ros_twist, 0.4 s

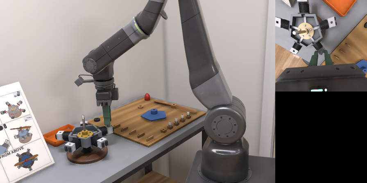R 468 -43 926, 0 1 -100, 29 -96 -1, 21. Base. Camera -26 988 1424, 32 -89 -33, -94 -32 -6

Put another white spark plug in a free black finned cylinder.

twist: {linear: {x: -0.123, y: -0.119, z: 0.087}, angular: {x: 0.00, y: 0.00, z: 0.00}}
gripper: {position: 0.024}
cmd_vel: {linear: {x: 0.000, y: 0.000}, angular: {z: 0.000}}
